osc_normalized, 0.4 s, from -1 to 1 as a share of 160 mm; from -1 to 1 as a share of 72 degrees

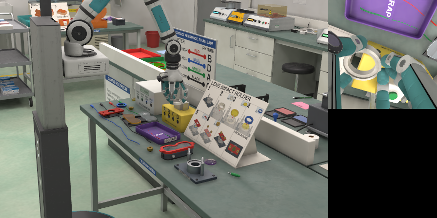R 469 -114 177, 0 0 -100, 40 92 0, 30, tips 0 -46 147, 10 -4 148, 7 9 149, -6 10 148, -56 -16 148. Base. Camera -369 -2125 861, 35 88 -32, 93 -36 2

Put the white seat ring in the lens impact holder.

[-0.002, 0.008, 0.002, -0.001, 0.000, 0.000, 0.81, 0.000, 0.000, 0.000, 0.000, 0.000, 0.000, 0.000, 0.000, 0.000, 0.000, 0.000, 0.000, 0.000, 0.000, 0.000, 0.028, -0.209, 0.000]
